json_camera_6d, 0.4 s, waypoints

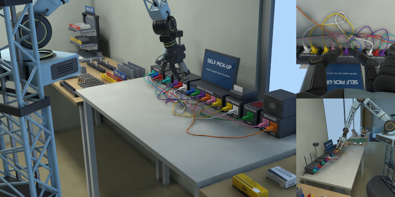R 157 -97 1899, 31 82 49, -51 -29 81, 22, tips 0 -24 176, 30 125 157, 0 22 178, -30 124 157. Base. Camera 705, -4 -94 -33
{"arm": {"position": [0.157, -0.097, 1.899], "rotation": [-0.805, 0.496, -0.325, -0.508, -0.294, 0.810], "gripper": 0.022, "thumb": [0.000, -0.024, 0.176], "index": [0.030, 0.125, 0.157], "middle": [0.000, 0.022, 0.178], "ring": [-0.030, 0.124, 0.157]}, "base": [0.000, 0.000, 0.000]}

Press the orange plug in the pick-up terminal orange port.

{"arm": {"position": [0.112, -0.130, 1.886], "rotation": [-0.754, 0.609, -0.246, -0.493, -0.277, 0.825], "gripper": 0.022, "thumb": [0.000, -0.024, 0.176], "index": [0.030, 0.125, 0.156], "middle": [0.000, 0.021, 0.178], "ring": [-0.030, 0.124, 0.157]}, "base": [0.000, 0.000, 0.000]}
